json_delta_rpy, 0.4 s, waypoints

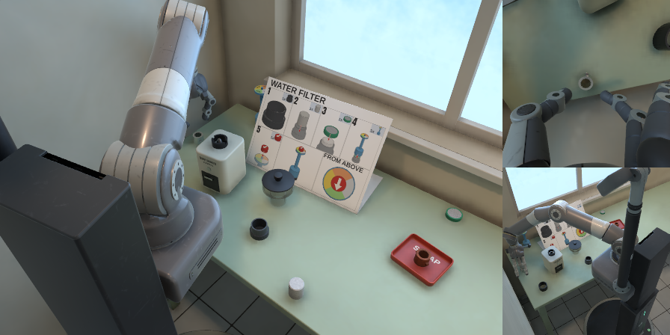R 671 346 106, -1 -1 -100, -87 50 1, 51, tips 0 -38 176, 30 123 159, 0 36 178, -30 125 157. Base. Camera -315 -423 993, 64 36 -68, 46 -89 -4

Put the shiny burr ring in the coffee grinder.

{"arm": {"position": {"x": 1.3, "y": 0.3, "z": -65.7}, "rotation": {"roll": 0.5, "pitch": -0.5, "yaw": 0.3}, "thumb": {"thumb_x": 0.0, "thumb_y": 0.4, "thumb_z": -0.1}, "index": {"index_x": 0.0, "index_y": 2.5, "index_z": -2.4}, "middle": {"middle_x": 0.0, "middle_y": 0.1, "middle_z": -0.1}, "ring": {"ring_x": 0.0, "ring_y": 0.1, "ring_z": 0.3}}}
